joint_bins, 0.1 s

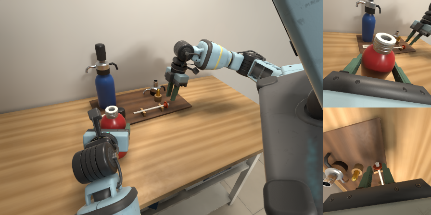R joints 100 71 -60 106 -91 90 162, 500 -387 74, 11 14 -98, -79 62 0, 28. L joints 68 4 -28 103 -129 66 -21, 580 -61 111, 41 -84 -36, -90 -44 0, 79. Torso joints 331. Base. Camera 297 292 504, 28 -77 -58, -92 -38 6

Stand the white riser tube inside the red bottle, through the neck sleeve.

125 127 127 127 125 124 128 65 128 128 128 128 128 128 128 159 128 128 128 128
